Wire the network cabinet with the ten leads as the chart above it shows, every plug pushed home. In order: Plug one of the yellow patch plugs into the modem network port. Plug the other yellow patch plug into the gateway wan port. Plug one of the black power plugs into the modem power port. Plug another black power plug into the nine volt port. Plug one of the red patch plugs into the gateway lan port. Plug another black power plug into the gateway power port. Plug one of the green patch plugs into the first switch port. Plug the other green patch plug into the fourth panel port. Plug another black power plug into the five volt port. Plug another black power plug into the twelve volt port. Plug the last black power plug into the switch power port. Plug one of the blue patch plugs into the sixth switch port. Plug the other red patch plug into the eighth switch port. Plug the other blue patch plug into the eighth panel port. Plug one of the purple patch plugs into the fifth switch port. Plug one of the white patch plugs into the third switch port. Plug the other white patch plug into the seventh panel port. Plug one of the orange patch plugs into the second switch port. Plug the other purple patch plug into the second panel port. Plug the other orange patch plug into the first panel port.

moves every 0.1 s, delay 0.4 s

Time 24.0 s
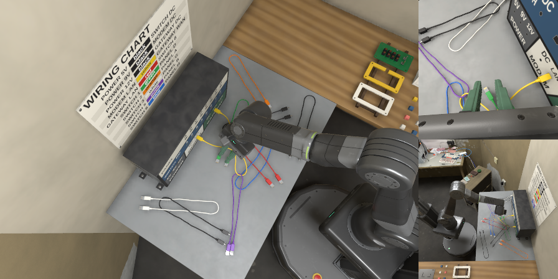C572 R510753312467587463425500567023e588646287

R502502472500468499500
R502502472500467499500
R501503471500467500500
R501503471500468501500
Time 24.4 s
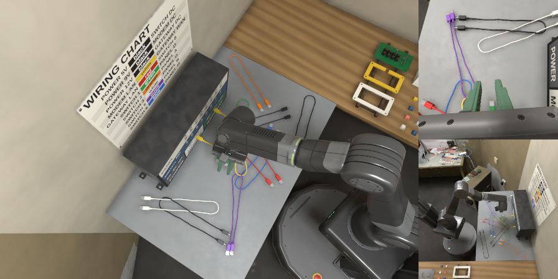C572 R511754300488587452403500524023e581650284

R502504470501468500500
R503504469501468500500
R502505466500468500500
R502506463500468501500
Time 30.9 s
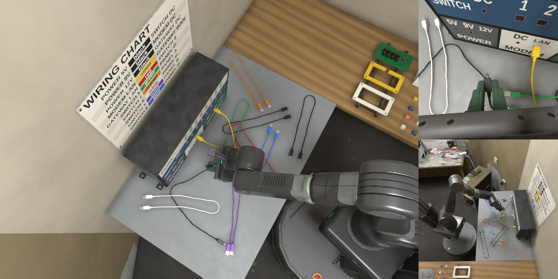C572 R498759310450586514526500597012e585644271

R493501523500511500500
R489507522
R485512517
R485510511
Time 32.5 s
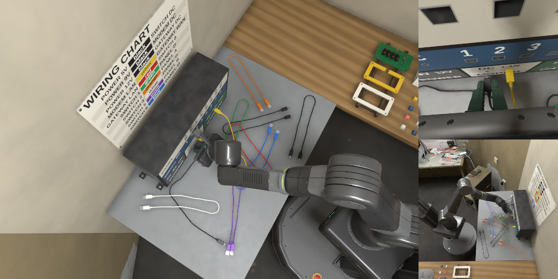C572 R485764327455585528553500585012e573654277

R492498505
R492498505
R491498506
hold
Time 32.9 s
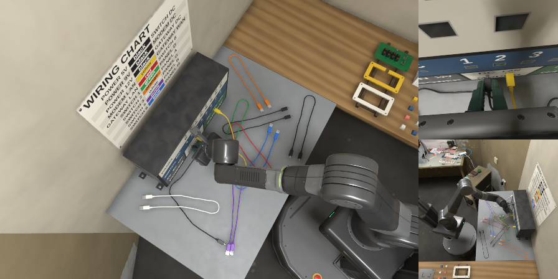C572 R484764328456586528553500585012e572655278

hold
R498499502
R501499500
R502499499
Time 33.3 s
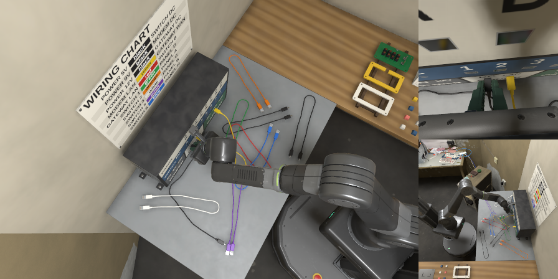C572 R483764328457586527553500585012e572656278

hold
hold
hold
hold
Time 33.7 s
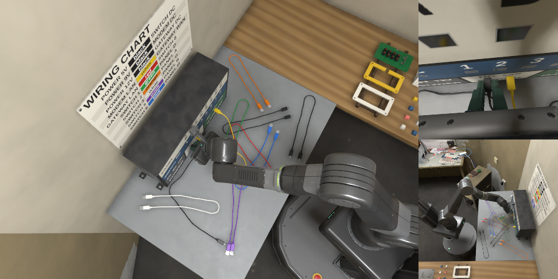C572 R483764328455585528553500585012e572655278

R502498500
hold
hold
R502498499500500500511
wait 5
R503495499
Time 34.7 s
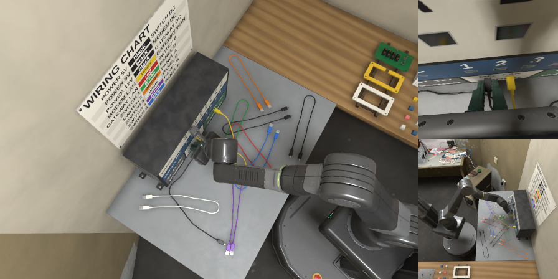C572 R483764328455585528553500585012e572655278

R508488495
R513482486500499500500
R516479473500496500500
R514483469500491500500
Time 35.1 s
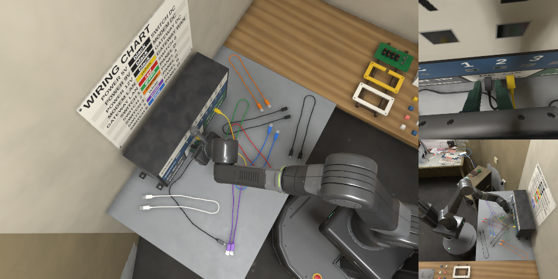C572 R484763328455585528553500585023e573655277

R510490474500487500500
R506496481500485500500
R505497482499484500500
R506497483499484499500
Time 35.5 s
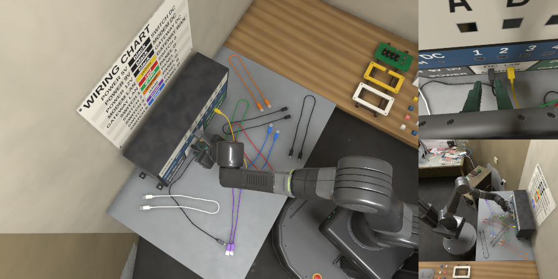C572 R489756320454585526550500587023e581647272

R505497485500484499500
R505498486500484500500
R505498487500484500500
R505497485500481499500
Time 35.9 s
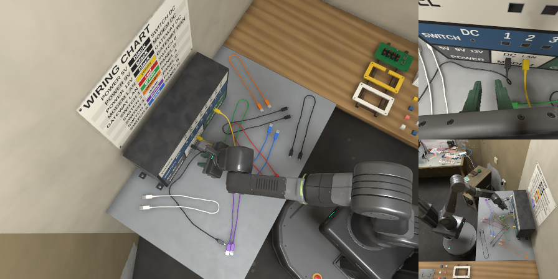C572 R491754311449585515529500596023e585644271

R506496480500474499500
R506496478499469500500
R506497478499468500500
R507499479500468499500
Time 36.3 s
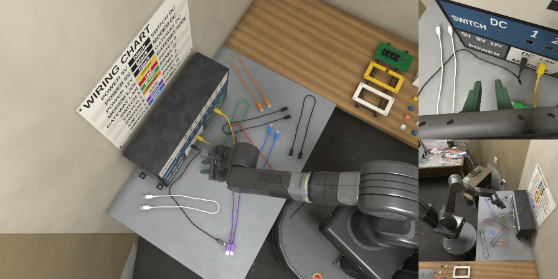C572 R493754304448585501501499600023e587643271

R507499479501467499500
R507499480500467499500
R506500480500468499500
R506500480500468500500
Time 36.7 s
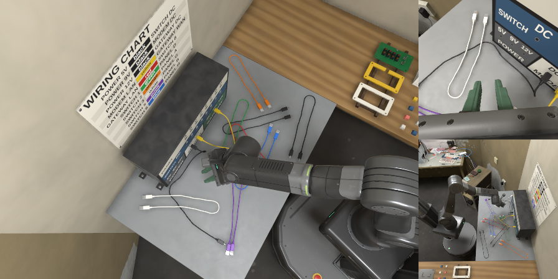C572 R495753296452585480462500593023e587643274

R506500480500468500500
R506501481500468500500
R506501481501468500500
R507502480501468500500
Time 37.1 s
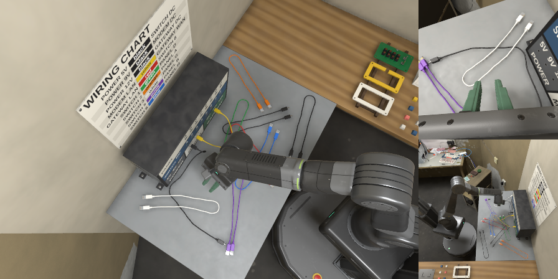C572 R497753287467586461423500564023e582647275

R506502480500468500500
R506502480500468500500
R506503479501468500500
R507503478501468500500
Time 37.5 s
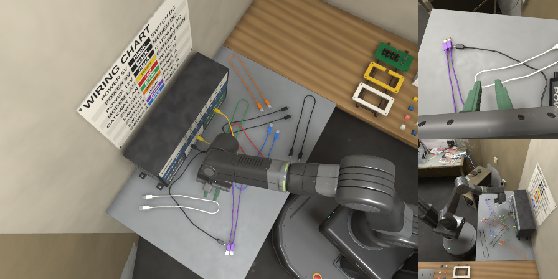C572 R499754279489587451402499521023e576651274

R507504478500468500500
R507505476500469500500
R508506474501469500500
R509506472501469500500
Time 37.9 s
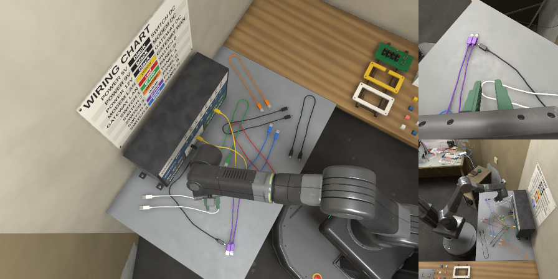C572 R501755270513587453404500474023e569657269

R509507469500470500500
R509510469500477501500
R509516470500486501500
R507520478500494500500
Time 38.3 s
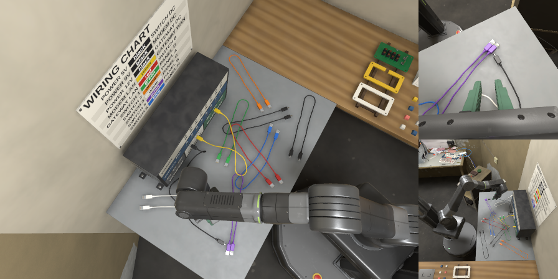C572 R504758259533588465426500432023e564661259

R504520488
R502515496
hold
hold
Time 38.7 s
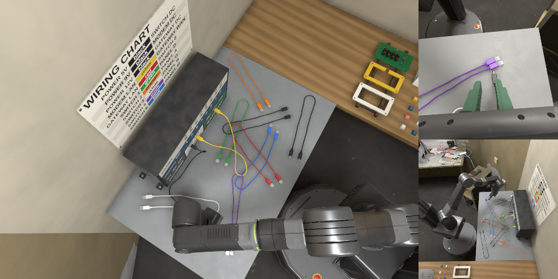C572 R507764246541588476449500414023e561664250

hold
hold
hold
R500499500
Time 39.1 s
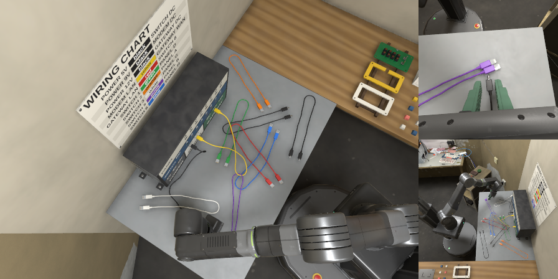C572 R507769244542588476450500414023e560665250

hold
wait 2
R501507501
R501515500499499499500
R501519500
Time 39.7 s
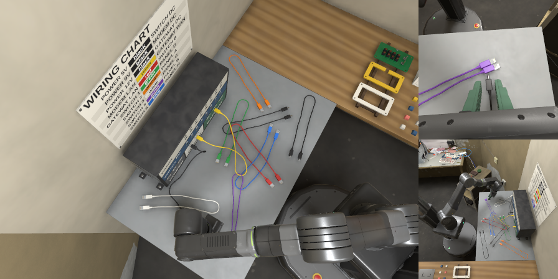C572 R507769244542588476449500414023e560666250

R501517500499499499500
R501509500
hold
hold
R501499500500500500477
